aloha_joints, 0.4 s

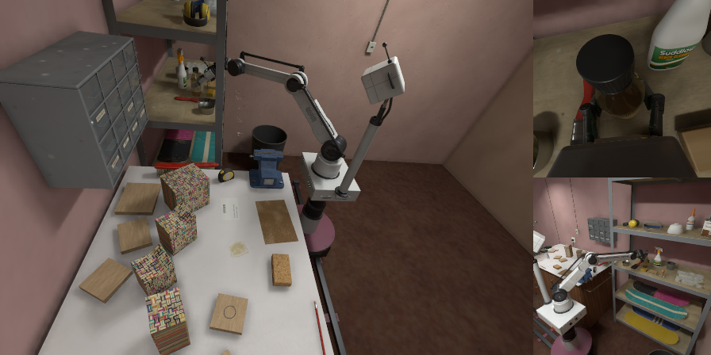R joints 36 48 94 35 52 131, 906 -494 245, 77 0 -64, 0 -100 0, 63. Torso joints 265. Base. Camera 695 1214 942, -17 -74 -65, -98 10 14
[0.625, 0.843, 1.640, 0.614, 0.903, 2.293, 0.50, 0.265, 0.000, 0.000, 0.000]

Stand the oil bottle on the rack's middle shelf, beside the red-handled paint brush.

[0.625, 0.846, 1.637, 0.613, 0.903, 2.294, 0.71, 0.265, 0.000, 0.000, 0.000]
